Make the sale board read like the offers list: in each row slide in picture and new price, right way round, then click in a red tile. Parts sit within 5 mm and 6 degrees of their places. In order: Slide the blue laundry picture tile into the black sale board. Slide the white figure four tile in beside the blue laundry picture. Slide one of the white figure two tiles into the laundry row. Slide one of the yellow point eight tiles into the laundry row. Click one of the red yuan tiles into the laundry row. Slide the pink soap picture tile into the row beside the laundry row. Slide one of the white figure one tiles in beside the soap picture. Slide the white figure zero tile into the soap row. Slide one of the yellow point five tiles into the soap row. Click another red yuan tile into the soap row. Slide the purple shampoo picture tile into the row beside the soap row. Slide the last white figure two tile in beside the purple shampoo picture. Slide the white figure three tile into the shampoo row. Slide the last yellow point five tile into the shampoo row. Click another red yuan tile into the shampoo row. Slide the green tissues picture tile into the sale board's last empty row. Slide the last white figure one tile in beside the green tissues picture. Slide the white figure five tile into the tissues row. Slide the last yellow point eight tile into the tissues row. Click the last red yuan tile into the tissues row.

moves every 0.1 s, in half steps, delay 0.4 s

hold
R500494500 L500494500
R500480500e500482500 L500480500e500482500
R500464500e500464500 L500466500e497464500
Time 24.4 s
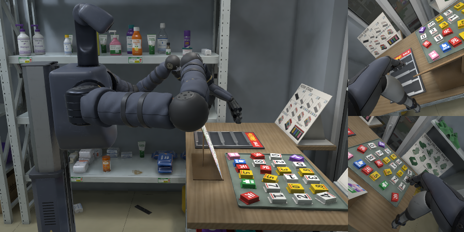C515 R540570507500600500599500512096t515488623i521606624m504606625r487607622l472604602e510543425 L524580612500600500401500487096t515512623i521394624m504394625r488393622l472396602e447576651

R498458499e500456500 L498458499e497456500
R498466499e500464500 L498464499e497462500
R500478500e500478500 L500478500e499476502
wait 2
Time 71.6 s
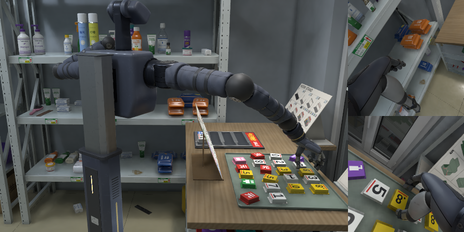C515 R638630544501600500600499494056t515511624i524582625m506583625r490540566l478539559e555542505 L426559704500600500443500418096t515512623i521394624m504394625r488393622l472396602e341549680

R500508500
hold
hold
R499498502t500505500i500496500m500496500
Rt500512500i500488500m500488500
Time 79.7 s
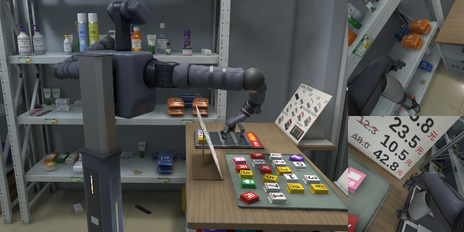C515 R573624606500600501400500500056t515511624i524582625m506582625r490540564l479538558e575542546 L426559704500600500443500418096t515512623i521394624m504394625r488393622l472396602e341548680

R486502381497498500500
R481512389497498500500
R482524404
R486530427
R489528454500498500500
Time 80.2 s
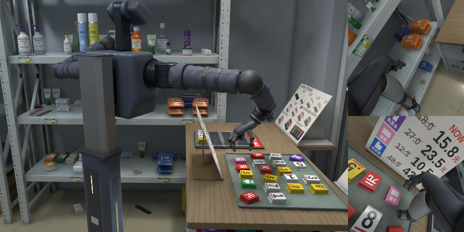C515 R576624575500600501400500499056t515511624i524582625m506582625r490540566l479539559e567541522 L426559704500600500443500418096t515512623i521394624m504394625r488393622l472396602e340548680

R495516478
hold
R500500500
hold
R500502500
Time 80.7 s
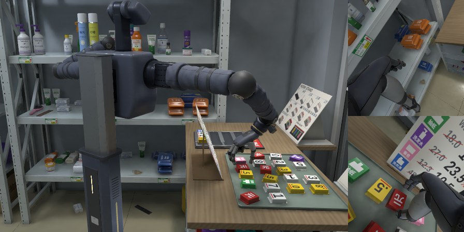C515 R572630555500600501400500497056t515511624i524582625m506582625r490540566l479539560e558540508 L426559704500600500443500418096t515512623i521394624m504394625r488393622l472396602e340548680

R500516500
R503528500
R503522500500498500500
hold
hold
hold
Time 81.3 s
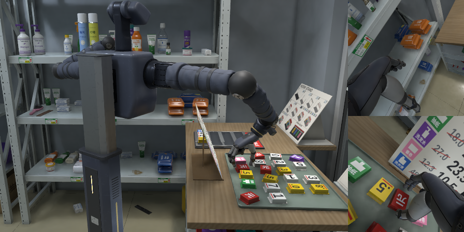C515 R572633555500600500400500497056t515511624i524582625m506582625r490540566l479539560e558540508 L426559704500600500443500418096t515512623i521394624m504394625r488393622l472396602e340548680

hold
Rt500505500i499496500m500496500
R500500500t500512500i499488500m500488500
Rt500501500i500499500m500498500
R498498499t501515498i500493499m500494499r500500499l500500499
R498486499t503535490i499485497m499486495r500500497l500500497
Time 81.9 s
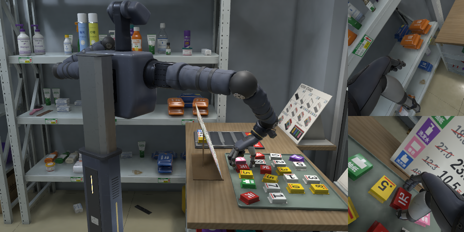C515 R573635555500600500400500496056t515511624i524582625m506582625r490540566l479539560e559541510 L426559704500600500443500418096t515512623i521394624m504394625r488393622l472396602e340548680

R502472501t506551478i497473493m499475491l501500497
R510460516t506551476i497472491m499473489r500500497
R519456537t507552475i497469490m499471488r500500497l501501498
R533466570499502502500l500500498
R545480596r500500497l500500498
